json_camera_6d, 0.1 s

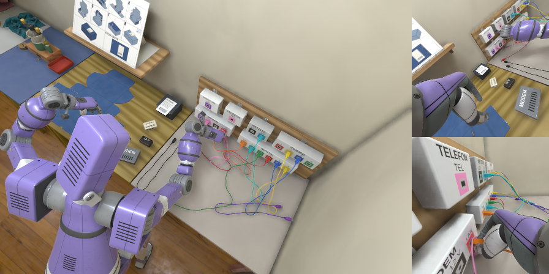R 88 -23 1368, 29 -6 95, 84 49 -22, 2, tips 16 36 124, 16 60 125, 7 45 63, -10 44 56. L -536 -99 1144, -9 50 86, -77 51 -38, 15, tips 15 -25 124, 15 -68 125, 6 -43 75, -10 -40 67. Base. Camera 1251, 10 -50 -86
{"right": {"position": [0.088, -0.023, 1.368], "rotation": [0.455, -0.869, -0.194, 0.842, 0.490, -0.225], "gripper": 0.002, "thumb": [0.016, 0.036, 0.124], "index": [0.016, 0.060, 0.125], "middle": [0.007, 0.045, 0.063], "ring": [-0.010, 0.044, 0.056]}, "left": {"position": [-0.536, -0.099, 1.144], "rotation": [0.629, 0.699, -0.339, -0.772, 0.509, -0.382], "gripper": 0.015, "thumb": [0.015, -0.025, 0.124], "index": [0.015, -0.068, 0.125], "middle": [0.006, -0.043, 0.075], "ring": [-0.010, -0.040, 0.067]}, "base": [0.000, 0.000, 0.000]}

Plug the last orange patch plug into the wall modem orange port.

{"right": {"position": [0.090, -0.029, 1.372], "rotation": [0.449, -0.871, -0.199, 0.846, 0.487, -0.219], "gripper": 0.000, "thumb": [0.019, 0.066, 0.110], "index": [0.022, 0.029, 0.109], "middle": [0.007, 0.045, 0.063], "ring": [-0.010, 0.044, 0.056]}, "left": {"position": [-0.536, -0.100, 1.145], "rotation": [0.629, 0.699, -0.340, -0.771, 0.508, -0.383], "gripper": 0.016, "thumb": [0.015, -0.025, 0.125], "index": [0.016, -0.068, 0.126], "middle": [0.006, -0.043, 0.074], "ring": [-0.010, -0.040, 0.067]}, "base": [0.000, 0.000, 0.001]}
